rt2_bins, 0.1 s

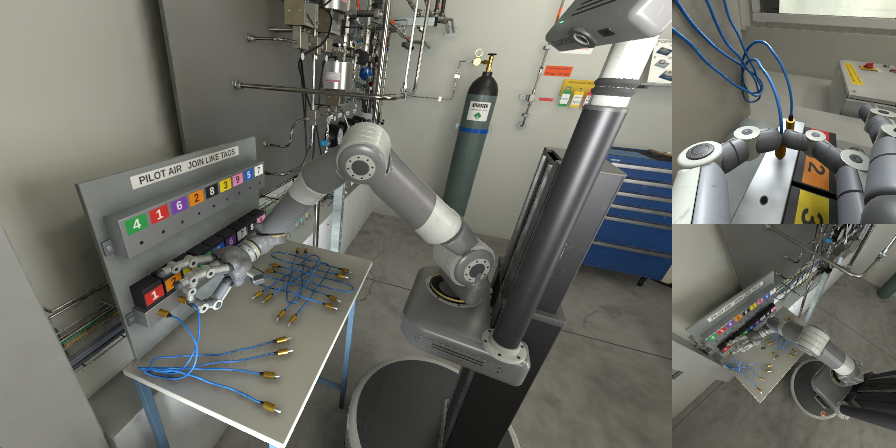R 616 385 853, 14 95 -27, -3 27 96, 0, tips 0 -15 159, 30 95 176, 0 7 162, -30 96 176. Camera 97 750 1353, 36 -82 -45, -90 -43 6

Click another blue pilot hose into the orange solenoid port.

0 131 128 128 128 128 128 255 128 128 128 128 128 128 128 128 127 128 128 128
